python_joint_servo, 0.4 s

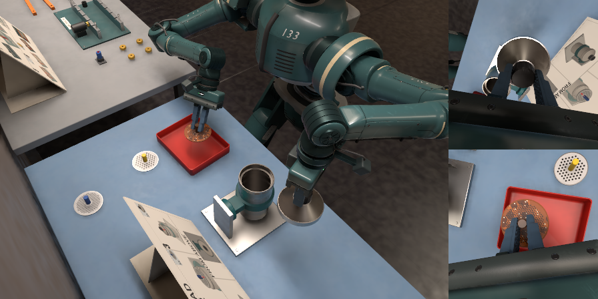R joints 63 28 -75 131 -134 93 63, 373 -16 121, 43 25 -87, 50 -87 -1, 13. L joints -3 110 17 110 -67 96 137, 353 413 285, 0 0 -100, 92 38 0, 35. Torso joints 371. Base. Camera 723 687 928, -35 -55 -76, -85 53 0
right.servo_j([1.104, 0.493, -1.313, 2.295, -2.346, 1.626, 1.102])
right.gripper.move(0.013)
left.servo_j([-0.057, 1.914, 0.302, 1.915, -1.168, 1.676, 2.392])
left.gripper.move(0.035)
torso.move(0.371)
base.move(0.000, 0.000, 0.000)

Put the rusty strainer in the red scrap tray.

right.servo_j([1.030, 0.613, -1.343, 2.320, -2.437, 1.566, 1.117])
right.gripper.move(0.000)
left.gripper.move(0.000)
